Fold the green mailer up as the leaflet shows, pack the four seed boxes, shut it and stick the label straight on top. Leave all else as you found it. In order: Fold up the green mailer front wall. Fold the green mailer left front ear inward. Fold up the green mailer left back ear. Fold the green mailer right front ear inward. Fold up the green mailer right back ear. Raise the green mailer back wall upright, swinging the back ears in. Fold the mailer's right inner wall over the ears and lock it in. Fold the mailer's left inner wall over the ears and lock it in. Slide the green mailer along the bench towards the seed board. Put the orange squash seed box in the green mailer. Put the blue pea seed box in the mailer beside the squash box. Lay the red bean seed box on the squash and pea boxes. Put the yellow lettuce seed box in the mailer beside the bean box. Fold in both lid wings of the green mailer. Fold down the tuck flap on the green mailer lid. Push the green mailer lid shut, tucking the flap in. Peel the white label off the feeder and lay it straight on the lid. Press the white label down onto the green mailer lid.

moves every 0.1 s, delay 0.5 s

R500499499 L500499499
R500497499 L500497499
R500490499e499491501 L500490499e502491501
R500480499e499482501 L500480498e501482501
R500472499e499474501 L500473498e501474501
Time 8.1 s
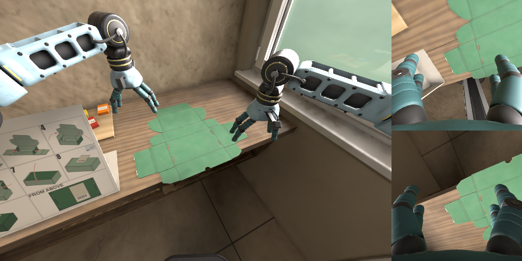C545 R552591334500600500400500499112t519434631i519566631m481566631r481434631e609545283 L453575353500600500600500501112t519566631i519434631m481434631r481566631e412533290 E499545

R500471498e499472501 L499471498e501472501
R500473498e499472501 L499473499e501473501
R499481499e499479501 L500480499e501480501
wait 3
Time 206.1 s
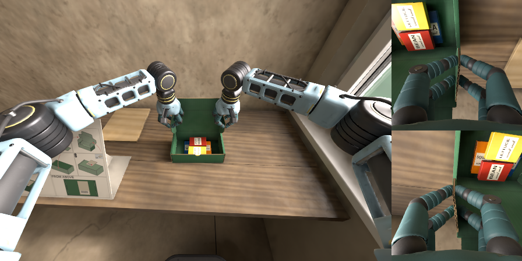C546 R533604362500598520400500497000t519490630i519503629m481507629r481494628e587549296 L480604363500598520400500504000t519509628i519496626m481493628r481506628e423554300 E500545

R499517482525500501500 L501518483525501500500
R499519484526500500500 L501519484525501500500
R499520485526499500500 L501520485525501500500
R499519486524499500500 L501520486524500500500
R499513490517499501500 L501514490517500500500
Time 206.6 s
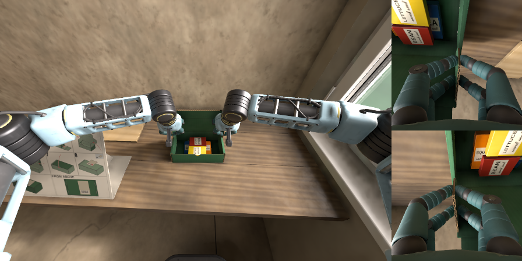C546 R532608355501586551400499504000t519491630i519503629m481507629r481494628e597550292 L481608356499586552400501497000t519509628i519496626m481493628r481506627e413555296 E500545

R499507494509500500500
hold
hold
Rm500480489r500523486
hold
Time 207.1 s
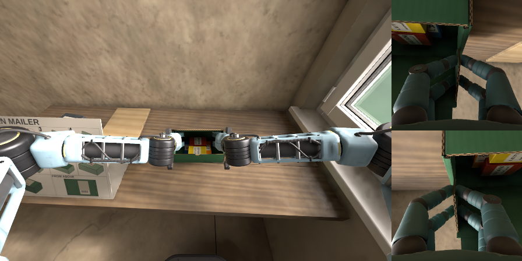C546 R532615350501561579400498503000t519491630i519504629m481506628r481493628e602557289 L481615350500561579400503498000t519509628i519496626m481493628r481506627e408562293 E500545

Rt500515493i500480488m500484492r500519489
Rt500513494i500483490m500487493r500516491
R500500499t500507497i500491495m500493497r500509496
Rt500501500i500499500m500499500r500501500
R500500498t500498500i500502500m500502500r500498500
R500500499500501500500t500497500i500503500m500503500r500497500
R501500499t500500499i500501499m500501499r500500499
R501500499t500498500i500502500m500503500r500499500 Lt500489495r500479487
R501494493t500494500i500510501m500507501r500493501
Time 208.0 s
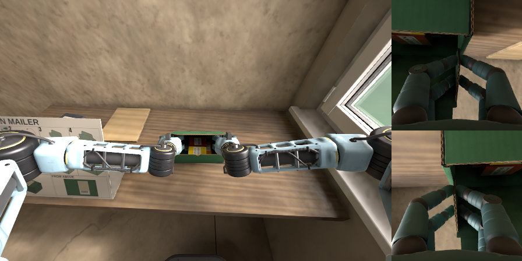C546 R532616349501557582400497503000t519490630i519504629m481507629r481492628e602560289 L481616349500558582400503498000t519509628i519496626m481493628r481507627e408564293 E500545

R501485483t500491501i500512502m500509502r500490502
R507478477i500512502m500510502r500490502
R517478477i500508501e519489485
R527484484500496496500t500496500i500508500m500507500r500494501e529487477
R534491494501488491500m500505500e533487467
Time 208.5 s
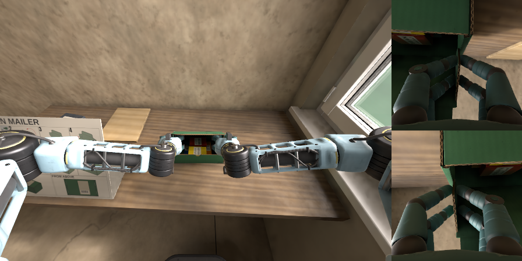C546 R532616348501557582400497503004t519487630i519507629m481510629r481489628e602560289 L481616349500558582400503498000t519509628i519496626m481493628r481506627e408564293 E500545

R532497505502478483500t500495500i500506500m500506500r500494500
R526500513504469477500m500505500r500496500
R518500518504463473500t500495500i500506500m500506500r500494500
R513500519505460471500
R511500519505459470500t500495500i500506500m500506500r500494500
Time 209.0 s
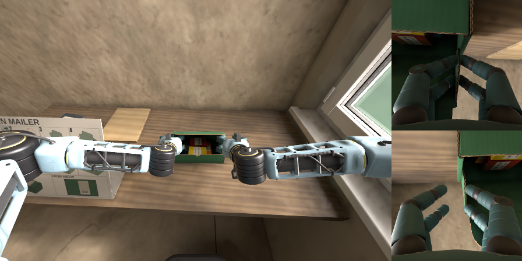C546 R538609341500557582400499501028t519477631i519521631m481521631r481478631e608557284 L481616349500558582400503498000t519510628i519496626m481493628r481506627e409564293 E500545

R510500518505459470500e508490486
R508500518508461472500t500495500i500506500m500506500r500494500e505494491
R505499517513464476500t500496500e504503493
R502500516520466481500t500494500i500506500m500506500r500494500e504509494 Le501498501
R499500515524469485500e505514494
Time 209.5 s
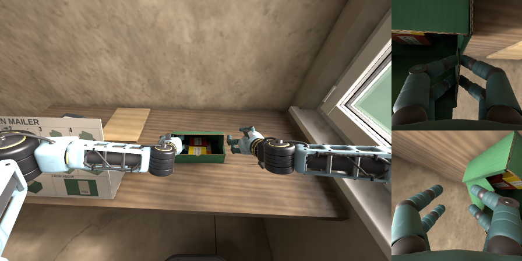C546 R546609347480557580417534456041t519471631i519529631m481528631r481472631e620552270 L481616349500558582400503498000t519510628i519496626m481493628r481506627e408564293 E500545

R498501513527470488500t500495500i500506500m500506500r500494500e503518497
R496502512528470489500i500504500m500504500e502525498 Le501501500
R496502512528470490500t500495500i500506500m500505500r500495500
R496503512528470490500i500504500m500504500
R497503512528470490500t500494500i500506500m500506500r500494500
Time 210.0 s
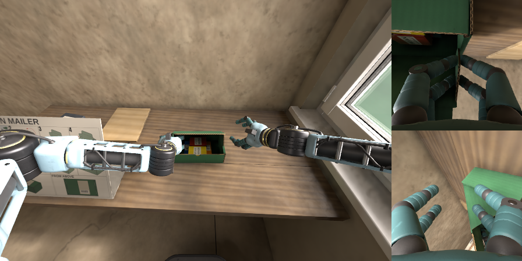C546 R548609354459554573469567433055t519464631i519536631m481536631r481464631e623550265 L481616349500558582400503498000t519510628i519496626m481493628r481506627e408564293 E500545

R497503512528471490500i500504500
R497502513528471490500t500495500i500506500m500506500r500494500e485525517
R496502513527471490500i500504500 Li500517490m500520488r500478486
R495501514528470491500t500495500i500506500m500506500r500494500
R494500514528470491500i500504500m500504500r500496500
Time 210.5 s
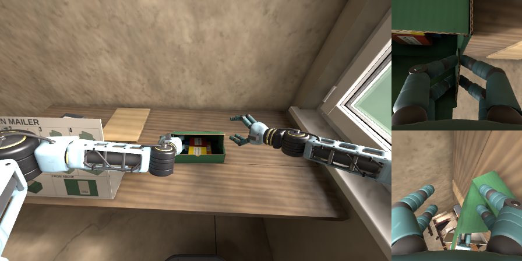C546 R546609360434534567507592460068t519458631i519542631m481542631r481458631e623561264 L481616349500558582400503498000t519510628i519496626m481493628r481506627e408564293 E500545

R493501514527470491500t500494500i500506500m500506500r500494500
R492501515527471490500t500496500i500504500m500504500r500496500
R490503514526472490500t500495500i500505500m500505500r500495500
R488504511524474491500
R482507504519480493500t500498500i500502500m500502500r500498500
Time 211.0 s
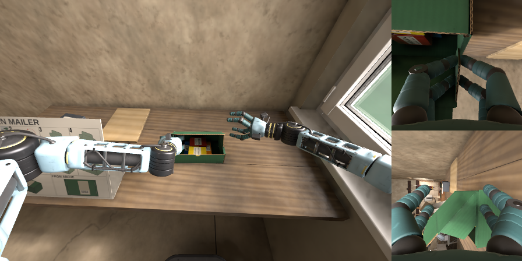C546 R544610366413522544529595508082t519451631i519549631m481549631r481451631e616572272 L481616349500558582400503498000t519509628i519496626m481493628r481506627e408564293 E500545

R475512497
R472513494t500504501i500495501m500495501r500505501 L500500499501501500500t500492497i500513492m500517491r500482489
R476511493501499499500t500511502i500484502m500484502r500516502 Lt500494498i500511494m500514493r500485491
R481507494t500505500i500496500m500495500r500505500 Lt500497499i500505497m500507497r500492496
R485505495t500501500i500499500m500498500r500502500 Lt500499500i500501500m500500499r500499500
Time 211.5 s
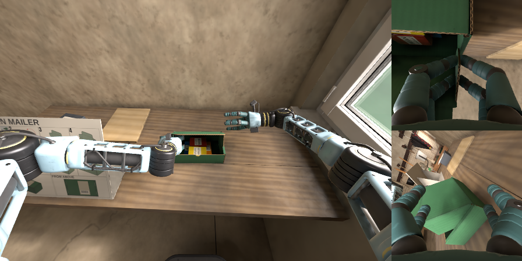C546 R540612371404524514527579555094t519445631i519555631m481555631r481445631e597576289 L481616349500558582400503498000t519509628i519496626m481493628r481506627e408564293 E500545

R488503496t500508499i500488499m500488499r500512499 L501500499t500502500i500498500m500498500r500502500
Rt500502500i500497500m500496500r500504500 Lt500503500i500497500m500497500r500503500
Rt500508500i500487500m500487500r500513500 L501495494t500501500i500499500m500499500r500500499
Rt500495499i500508499m500509499r500491499 L500486484t500502500i500498500m500498500r500502500
Rm500512499r500489499 L500476474t500505500i500492502m500494501r500506501
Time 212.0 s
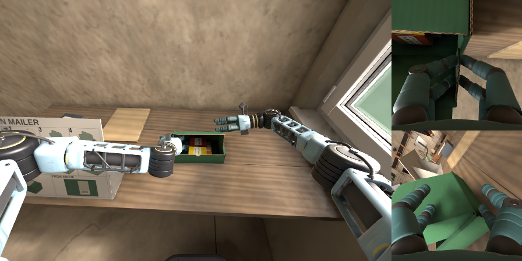C546 R530616370404526509526574562079t519452632i519547632m481546632r481454632e589578292 L481616349500557582400503499000t519510629i519495627m481493628r481507627e408564293 E500545

Rm500514498r500486498 L502470467t500507501i500490503m500492502r500510503e496488499
Rt500497500m500505499r500489498 L505465463500500500500i500489503m500492502e501484502
Re498498501 L510462460500499499500t500504502i500492503m500493502
Rm500498500 L518464465500494492500t500503501i500494502m500495501r500504501
Rr500499500 L528471476499484479500
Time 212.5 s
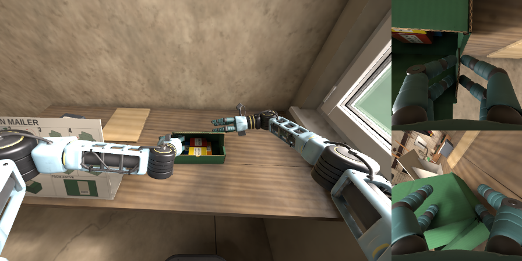C546 R528617369404526509526574562071t519455631i519542632m481542632r481458632e589579291 L481614346501557582400503499005t519513629i519493627m481490628r481510628e408564292 E500545

Rr500503501 L536480489499476467500i500497500m500498500r500503500
Rr500504501 L540486497499471461500i500498500m500498500
Rr500505501 L542489501499470459500t500501500r500502500
Rr500504501 L542490502500470459500
L542490502500471459500i500499500
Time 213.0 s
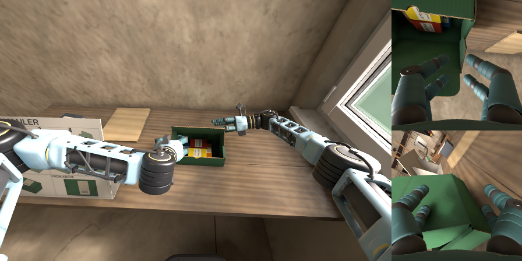C546 R528617369404526509526574562083t519450631i519549631m481551631r481445630e589578292 L486599331501557582400508495024t519521631i519480631m481480631r481520630e409558293 E500545

Rr500501500 L542490502500471459500m500499500
L541490502500471458500t500501500i500499500e543521500
L541491502500470458500e545520497
L533492502500476466500
L520495501501485479500
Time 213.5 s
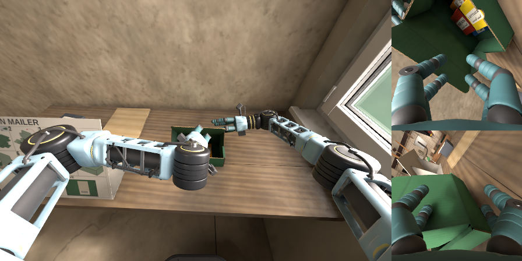C546 R528617369404526509526574562083t519450631i519549631m481550631r481450631e589578292 L503594330499559580431558457028t519522631i519478631m481478631r481522631e427568300 E500545

L508497500501494491500
hold
hold
L499500499
hold
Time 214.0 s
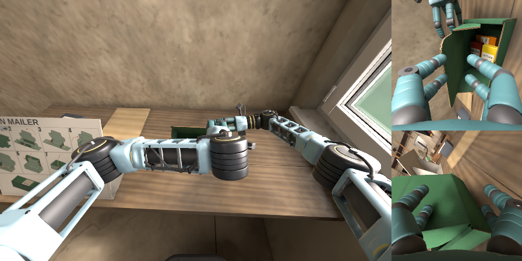C546 R528617369404526509526574562083t519450631i519549631m481550631r481450631e589578292 L519590331500561579494579439030t519523631i519477631m481477631r481522631e446577299 E500545

hold
R498499499
hold
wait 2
L497492506497503500500
L495486512494505500500t500496499i500506499m500505499r500495499
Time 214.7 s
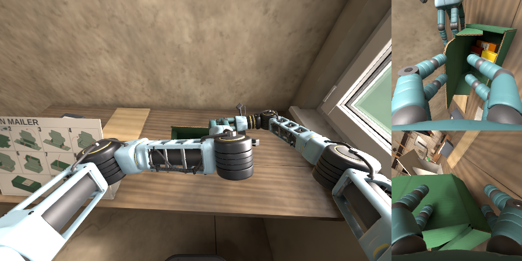C546 R528617369404526509526574562083t519450631i519549631m481550631r481450631e589578292 L521590332501560580499580440030t519523631i519477631m481477631r481522631e448578299 E500545

L495490516494505500500t500496500i500504500m500504500r500497500
L496499515497503500500t500497499i500505499m500505499r500496499
L498508513501502499500t500493498i500511497m500511497r500489497
L499512510t500496501i500504501m500503501r500497501
L499509506502500500500t500498501m500502501
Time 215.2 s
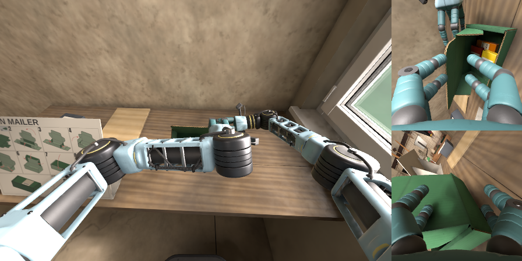C546 R528617369404526509526574562083t519450631i519549631m481550631r481450631e588578292 L520589333502562579498579438030t519523631i519477631m481477631r481522631e448578299 E500545

Lt500499502i500500502m500501502r500500502
L499501500501500500500t500499500i500502500m500502500r500498500
Lt500493498i500511496m500510497r500490497
Lt500497499i500504499m500504499r500497499
Lt500494498i500509497m500509497r500492497
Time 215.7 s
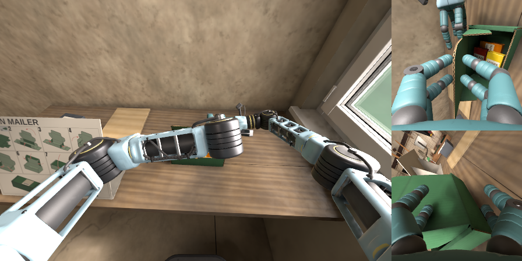C546 R528617369404526509526574562083t519450631i519549631m481550631r481450631e589578292 L520590339505564577496577436013t519516630i519487630m481486630r481514630e444578299 E500545

Lt500492497i500513494m500512494r500488495
Lt500489495i500518491m500517491r500484492
Lr500484492
Lr500485492
hold
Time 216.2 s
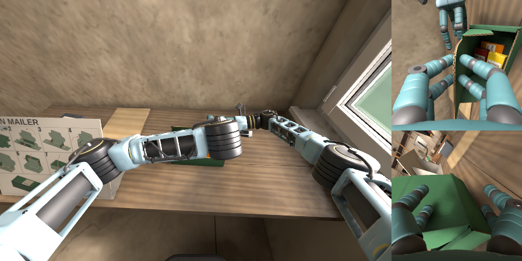C546 R528617369404526509526574562083t519450631i519549631m481550631r481450631e589578292 L520590340505563577495578437005t519512630i519491630m481490630r481510629e444578299 E500545

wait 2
L499500498503500500500
L499502497514500499500
L499505495528500499500
L499508493538500498500e490504498
L499511493541500498500
R499499499 L499515495541500497500
L499519498538501498500
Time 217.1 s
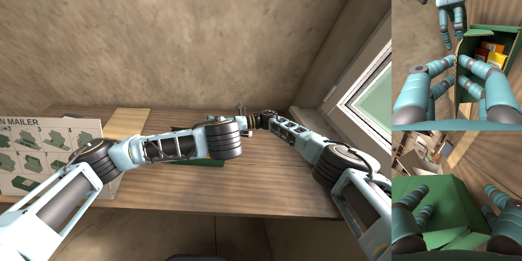C546 R528617369404526509526574562083t519450631i519549631m481550631r481450631e589578292 L520590339505563578496578437000t519508628i519494629m481493628r481508628e444578299 E500545

L499522501533501498500t500494498i500518490m500517491r500487494
L500522503526501499500e510510496
L500523503519501499500i500519489m500519490
R499500498501500500500 L499523503513500500500
Rr500497500 L499524503
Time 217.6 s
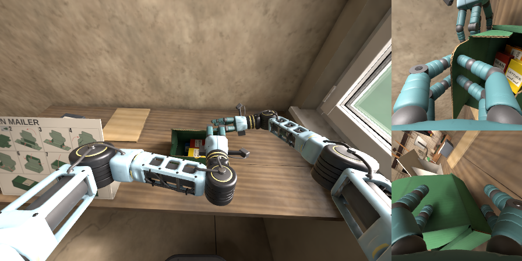C546 R528617370404526509526574562083t519450631i519549631m481550631r481450631e588578292 L520593338506519598499598481000t519507628i519492630m481492629r481507628e442581298 E500545

R498501498m500497501r500497500 L499524504503500500500t500496499i500520488m500519489r500490495
Rm500495501r500498500 L499525507501500500500
Rm500494502 L500522510
Rm500493502 L500516509
Rm500492502 Li500517491m500516492r500487494
